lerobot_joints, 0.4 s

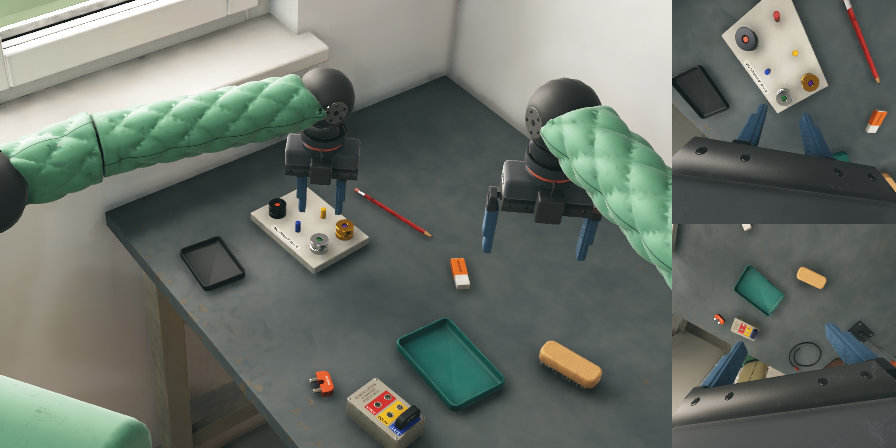R joints -8 121 19 110 121 -88 27, 616 -511 1125, 0 0 -100, 0 -100 0, 110. L joints 99 1 -95 64 100 -89 63, 877 -218 935, 0 0 -100, 0 -100 0, 46. Torso joints 511. Camera -441 -291 2103, 74 3 -68, 7 -100 4
{"right_j1.pos": -7.8, "right_j2.pos": 120.8, "right_j3.pos": 18.7, "right_j4.pos": 110.0, "right_j5.pos": 121.4, "right_j6.pos": -87.6, "right_j7.pos": 26.6, "right_grip.pos": 100, "left_j1.pos": 99.4, "left_j2.pos": 0.9, "left_j3.pos": -94.8, "left_j4.pos": 63.9, "left_j5.pos": 100.2, "left_j6.pos": -89.4, "left_j7.pos": 62.8, "left_grip.pos": 42, "t1.pos": 510.7}

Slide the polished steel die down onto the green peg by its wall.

{"right_j1.pos": -7.9, "right_j2.pos": 120.9, "right_j3.pos": 18.8, "right_j4.pos": 109.9, "right_j5.pos": 121.5, "right_j6.pos": -87.5, "right_j7.pos": 26.6, "right_grip.pos": 100, "left_j1.pos": 101.0, "left_j2.pos": 0.5, "left_j3.pos": -93.0, "left_j4.pos": 62.7, "left_j5.pos": 100.8, "left_j6.pos": -92.0, "left_j7.pos": 62.3, "left_grip.pos": 42, "t1.pos": 510.4}
